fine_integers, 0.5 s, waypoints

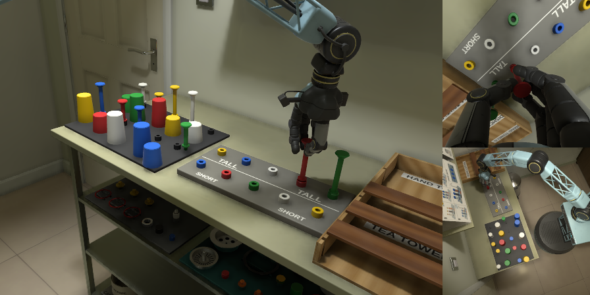R 765 -521 137, 9 12 -99, 58 80 15, 8, tips 0 -9 173, 30 3 174, 0 23 179, -30 2 174. Camera -3 -940 540, 66 61 -44, 70 -71 6
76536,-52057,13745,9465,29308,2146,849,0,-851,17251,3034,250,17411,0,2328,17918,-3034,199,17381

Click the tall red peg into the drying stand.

76489,-52066,13685,9479,29374,2048,2292,0,-2007,17374,3034,1426,17608,0,2990,17869,-3034,1374,17578
